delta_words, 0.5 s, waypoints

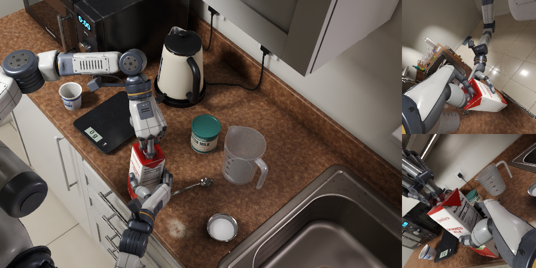R -56 1116 730, -42 19 89, 91 3 42, 61, tips 15 11 124, 21 87 125, 4 87 126, -12 87 122, -27 88 110. L -62 1009 736, 3 100 -4, -37 4 93, 3, tips 10 -38 122, 19 -43 119, 9 -68 127, -10 -43 56, -22 -42 51. Camera 1248, 7 79 61, 100 -8 0

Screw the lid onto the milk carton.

R left 2 down 2 tipright 1 close 15t493524496i501483499m501491499r500498500l500501499 L right 1 up 1 away 1 cw 1 close 3t504478491i501505497m496521491r500500500l500500500
